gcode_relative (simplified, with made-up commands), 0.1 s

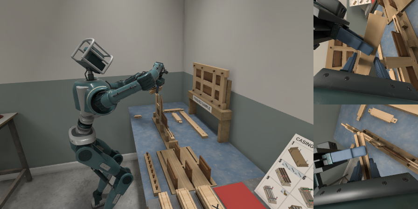R 475 -95 350, 10 47 -88, 46 -80 -38, 21. L 504 -74 346, 46 -80 -38, -19 33 -93, 50. Base. Camera -124 -1293 692, 43 84 -33, 89 -46 -3

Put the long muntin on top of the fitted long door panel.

T1 G91 G1 X0.0 Y0.0 Z0.0 A0.0 B0.0 C0.0 S0.0
T2 G91 G1 X-3.5 Y5.7 Z3.2
